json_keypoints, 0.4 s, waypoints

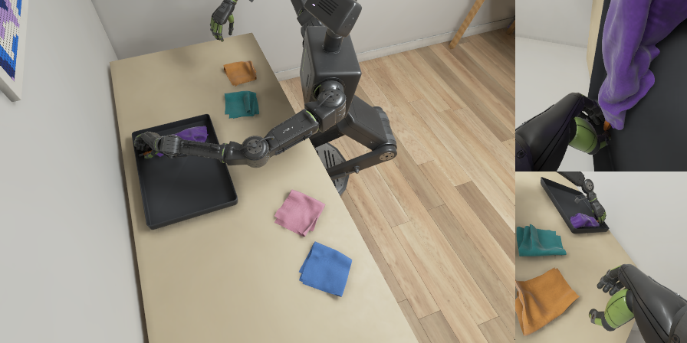R 430 -291 949, -1 1 -100, 71 71 0, 41, tips 15 19 124, 21 75 125, 4 75 125, -12 76 122, -28 78 109. L 754 245 801, 66 13 -74, -30 95 -10, 21, tips 15 -30 124, 21 -65 125, 4 -67 125, -13 -66 122, -28 -68 109. Base. Camera 335 984 1835, -2 -52 -85, -100 4 0
{"right": {"points": [430.9, -292.0, 1068.9, 408.6, -312.5, 948.9, 451.9, -269.4, 949.0], "thumb": [15.2, 18.9, 124.0], "index": [21.3, 75.0, 125.3], "middle": [4.1, 75.2, 125.1], "ring": [-12.4, 75.7, 121.6], "little": [-27.6, 77.6, 109.4]}, "left": {"points": [675.0, 229.0, 890.5, 747.5, 264.7, 799.5, 760.0, 225.5, 803.4], "thumb": [15.3, -29.7, 123.8], "index": [21.1, -65.2, 125.2], "middle": [4.0, -67.0, 125.1], "ring": [-12.8, -65.7, 121.6], "little": [-27.6, -67.9, 109.3]}, "base": [0.0, 0.0, 0.000]}

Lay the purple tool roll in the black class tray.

{"right": {"points": [430.9, -292.0, 1068.9, 408.4, -312.6, 948.9, 452.0, -269.2, 949.0], "thumb": [15.3, 18.7, 124.0], "index": [21.2, 74.6, 125.3], "middle": [4.1, 75.3, 125.1], "ring": [-12.3, 75.5, 121.6], "little": [-27.6, 77.5, 109.4]}, "left": {"points": [675.0, 228.8, 890.5, 748.3, 262.2, 799.7, 759.2, 227.8, 803.1], "thumb": [15.4, -34.5, 123.0], "index": [21.1, -61.9, 124.7], "middle": [4.0, -64.5, 125.1], "ring": [-12.8, -63.7, 121.6], "little": [-27.6, -64.9, 109.3]}}
